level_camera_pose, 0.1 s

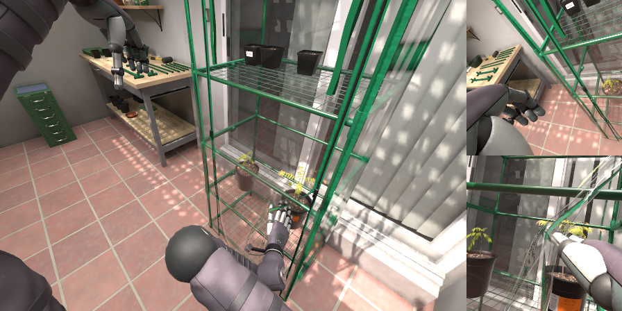R 144 750 504, -11 68 72, 56 -56 61, 31, tips 61 118 83, 27 160 110, 4 170 116, -18 161 111, -41 133 101. L -226 126 469, 0 100 0, -1 0 -100, 114, tips 15 24 137, 21 -109 141, 4 -109 140, -13 -110 136, -28 -111 118. Camera 1356, 0 60 80, 100 0 0
R536688376489568572556444561031t500500500i500500500m500500500r500500500l500500500 L443531367500600500499500400114t500500500i500500500m500500500r500500500l500500500

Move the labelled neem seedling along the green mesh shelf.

R541692380523566572538426556031i500499500l499503496
